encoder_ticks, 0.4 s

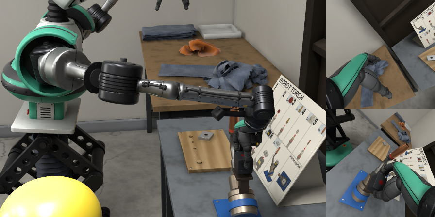R joints 103 56 -112 56 139 -82 -98, 538 -386 193, 2 -2 -100, 0 100 -2, 44, tips 14 15 124, 23 74 125, 6 74 125, -10 43 56, -22 41 51. L joints 66 74 -13 107 79 -105 20, 433 401 463, 0 0 -100, -100 0 0, 96, tips 15 12 123, 21 -106 124, 4 -106 125, -13 -107 122, -28 -104 102. Torso joints 269. Base. Camera 243 -1446 777, 7 92 -38, 100 -9 -2
3222,2680,777,2680,3627,1114,929,44,14,15,124,23,74,125,6,74,125,-10,43,56,-22,41,51,2798,2890,1901,3263,2946,858,2281,96,15,12,123,21,-106,124,4,-106,125,-13,-107,122,-28,-104,102,269,0,0,2048

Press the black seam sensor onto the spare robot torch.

3218,2678,781,2673,3633,1108,927,30,17,42,119,22,62,123,6,61,121,-10,43,56,-21,41,52,2798,2890,1902,3263,2946,859,2281,96,15,12,123,21,-106,124,4,-106,125,-13,-107,122,-28,-104,102,269,0,0,2048
